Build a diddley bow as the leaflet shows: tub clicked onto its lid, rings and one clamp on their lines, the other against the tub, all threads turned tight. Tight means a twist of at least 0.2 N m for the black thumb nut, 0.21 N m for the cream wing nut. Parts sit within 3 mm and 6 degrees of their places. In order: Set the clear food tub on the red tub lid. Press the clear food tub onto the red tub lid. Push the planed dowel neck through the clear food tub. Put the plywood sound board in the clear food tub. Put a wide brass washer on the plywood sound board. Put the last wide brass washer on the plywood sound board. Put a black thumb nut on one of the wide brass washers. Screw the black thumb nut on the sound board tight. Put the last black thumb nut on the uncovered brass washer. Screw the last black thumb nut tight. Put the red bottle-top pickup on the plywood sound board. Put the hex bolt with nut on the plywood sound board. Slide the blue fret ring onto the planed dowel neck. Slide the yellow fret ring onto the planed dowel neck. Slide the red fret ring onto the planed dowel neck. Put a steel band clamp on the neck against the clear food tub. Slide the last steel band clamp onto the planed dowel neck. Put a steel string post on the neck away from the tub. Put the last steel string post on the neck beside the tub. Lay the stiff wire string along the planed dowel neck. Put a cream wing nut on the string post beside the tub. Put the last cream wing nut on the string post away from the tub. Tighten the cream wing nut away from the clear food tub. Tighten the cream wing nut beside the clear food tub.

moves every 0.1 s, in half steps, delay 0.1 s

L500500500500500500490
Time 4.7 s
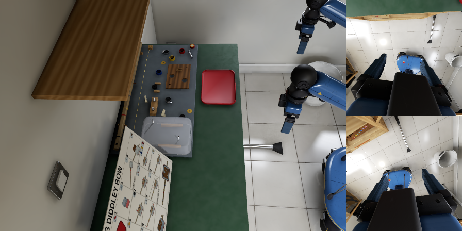C554 R630740518500600500531500595094e702705492 L589734410500600500531500595094e662700389

L505508493500488500500
L511520482500468500475
L520534471500450500500
L522542462500436500460
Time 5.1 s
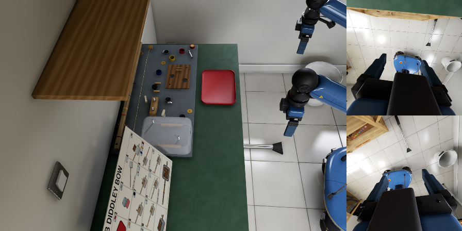C554 R630741518500600500531500595094e702705492 L590737407500600500515500599089e663702387

L526548459500428500472
L526550457500426500471
L526548459500426500500
L526548459500426500489
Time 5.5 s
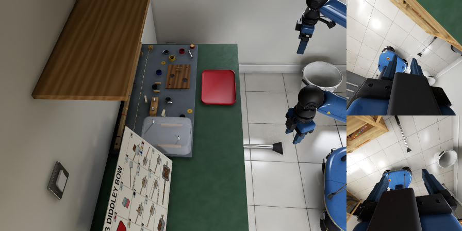C554 R630741518500600500531500595094e702705492 L596749397500600500455500589038e673709381

L523544464500434500500
L519536469500446500500
L513522480500464500500
hold
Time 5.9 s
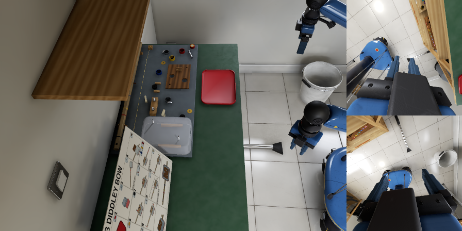C554 R630741518500600500531500595094e702705492 L601758390500600500423500563028e678712378

hold
L500500502498500500500
L500500500
L500500500500500500500 B499501500
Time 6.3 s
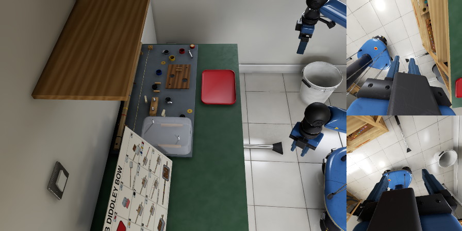C554 R630741518500600500531500595094e702705492 L601758391500600500422500562028e678712378

B491504500
B478510500
L505496495 B468515500
B467516500
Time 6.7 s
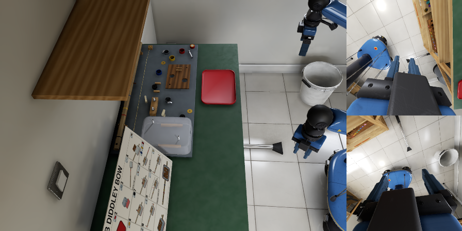C554 R634742515501600499531500595094e706705489 L604759387501600499422501562028e682712375

B475512500
B488505500
B500500500
B506499500
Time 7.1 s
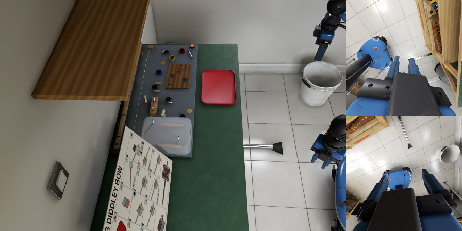C554 R644739505499600501531499595094e715705481 L615757377499600501422499562028e691712367

B508499500
B509500500
R509490491 B509500500
B510501500
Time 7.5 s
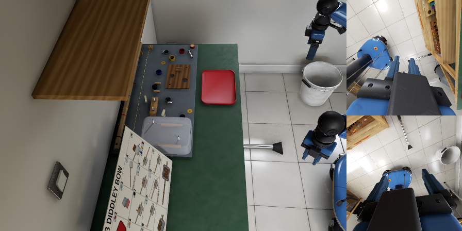C554 R638741508500600500531500595094e711705482 L608758381500600500422500562028e687712368

B512501500
B515501500
B517500500
B519500500
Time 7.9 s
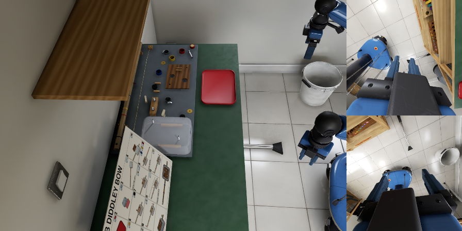C554 R633740509500600500531500595094e705705484 L603758382500600500422500562028e681712370

B521500500
B523501500
B524501500
B525501500
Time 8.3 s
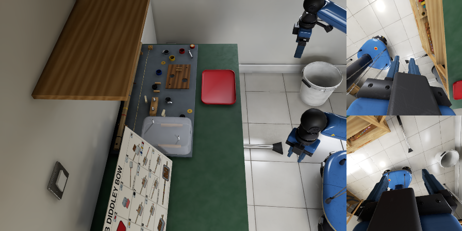C554 R624740512500600500531500595094e695705487 L594757385500600500422500562028e671712373

B527500500
B528500500
B529501499
B530501499
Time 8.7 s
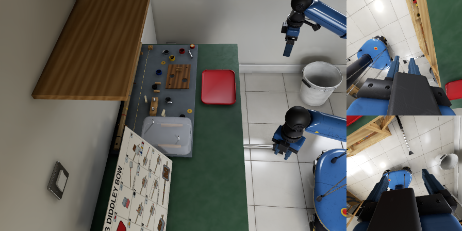C554 R611741516500600500531500595094e683705490 L581758389500600500422500562028e659712376

B532501500
B533501501
B533501500
B533500500
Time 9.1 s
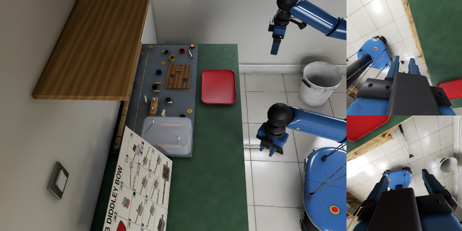C554 R599740519500600500531500595094e673705493 L570757392500600500422500562028e649712379

B534500500
B535501500
B535501499
B534501500
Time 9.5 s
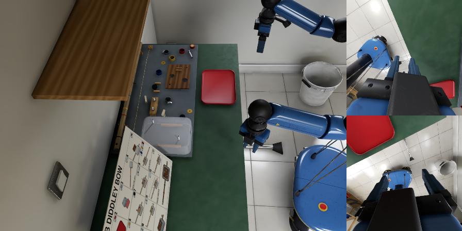C554 R585740524500600500531500595094e658705498 L555757397500600500422500562028e634712384

B534501500
B535501500
B535501500
B534501500
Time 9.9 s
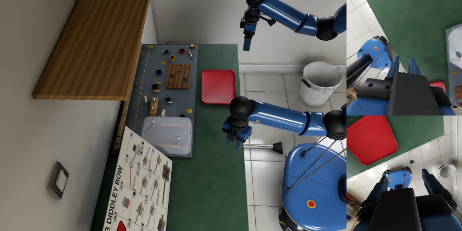C554 R568740529500600500531500595094e640705503 L538758402500600500422500562028e616712389

B533500500
B533500500
B532501500
B531501500
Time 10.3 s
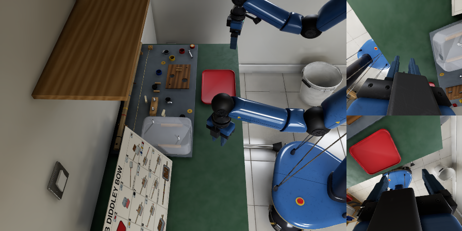C554 R556740533500600500531500595094e629705507 L526758406500600500422500562028e605712393

B530501500
B529501500
B528501499
B527500499
